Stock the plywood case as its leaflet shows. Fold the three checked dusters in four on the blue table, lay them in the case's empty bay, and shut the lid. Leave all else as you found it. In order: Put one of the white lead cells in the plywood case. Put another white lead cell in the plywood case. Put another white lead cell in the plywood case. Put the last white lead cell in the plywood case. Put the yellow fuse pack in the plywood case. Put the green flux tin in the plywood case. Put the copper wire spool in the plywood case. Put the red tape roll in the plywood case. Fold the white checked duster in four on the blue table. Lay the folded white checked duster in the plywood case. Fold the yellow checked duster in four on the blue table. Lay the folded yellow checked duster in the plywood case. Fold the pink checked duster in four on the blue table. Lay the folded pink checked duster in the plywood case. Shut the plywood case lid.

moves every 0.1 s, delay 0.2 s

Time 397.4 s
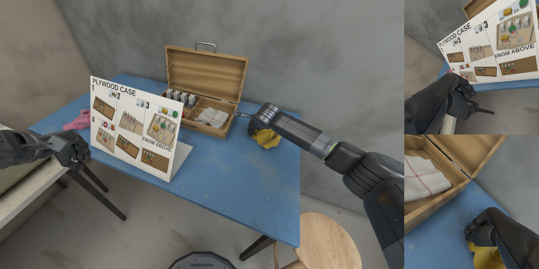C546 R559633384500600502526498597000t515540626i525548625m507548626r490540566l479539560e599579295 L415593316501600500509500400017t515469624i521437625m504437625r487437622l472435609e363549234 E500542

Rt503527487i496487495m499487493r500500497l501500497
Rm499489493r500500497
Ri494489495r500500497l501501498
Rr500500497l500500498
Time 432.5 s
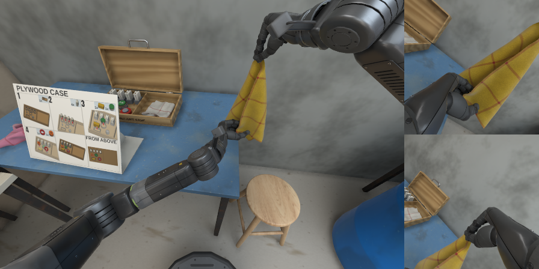C546 R538538362487587548478450584000t515540625i523545624m508550626r490543556l478542551e613547290 L538598354592521533534500406019t515470624i521436625m504437625r487437622l473434609e433611285 E500542

Lt500496500i500505500m500504500r500506500l500505500
Li500505500m500504500r500506500l500505500
Lt500496500i500505500m500505500r500506500l500505500
Lt500496500i500505500m500505500r500506500l500505500
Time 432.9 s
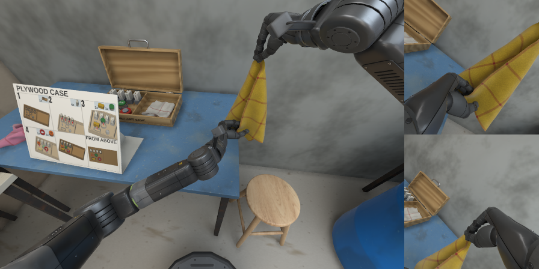C546 R538538362487587548478450584000t515540625i523545624m508550626r490543556l478542551e613547290 L538598354592521533534500406008t515465624i521443625m504442625r487445622l473441609e433611285 E500542

Lt500496500i500505500m500505500r500505499l500505500
Lt500496500i500506499m500505500l500505500
Lt500494500i500507499m500505500l500504500
Li500504499
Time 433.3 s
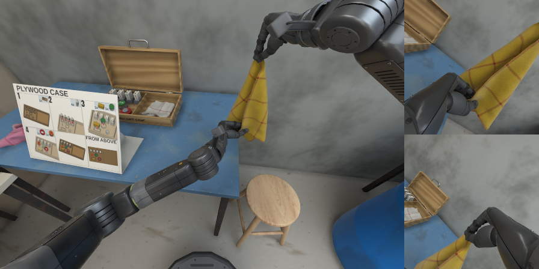C546 R538538362487587548478450584000t515540625i523545624m508550626r490543556l478542551e613547290 L538598354592521533534500406000t515463625i521447626m504448626r487452622l472448609e433611285 E500542

Lt501488496i499507497m500504498
Lt502479493i498511496m501506497
Lt503474490i498515494m501508496
hold
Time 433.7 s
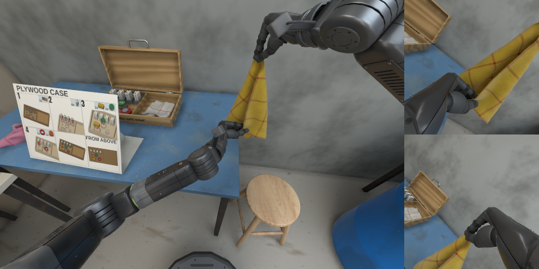C546 R538538362487587548478450584000t515540625i523545624m508550626r490543556l478542551e613547290 L538598354592521533534500406000t515463626i522449626m503450626r487453621l472451609e433611285 E500542

hold
R499503497 L489498498500502505500
R500507494 L478498498501503511500
R500510493 L470498499501504514500e464475515
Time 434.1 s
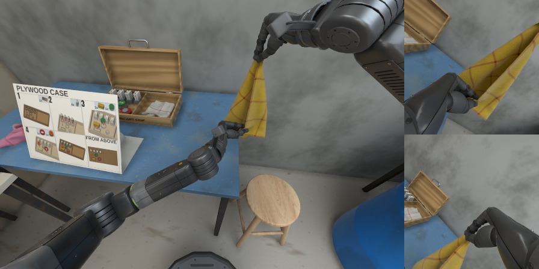C546 R538538362487587548478450584000t515540625i523545624m508550626r490543556l478542551e613547290 L538598354592521533534500406000t514461625i524453625m504450626r487453621l472451609e433611285 E500542

R500509493 L471498499501505514500
R500510494 L472497499501505514500
R500510494 L473497499501505514500
R501510493 L473497499500504515500
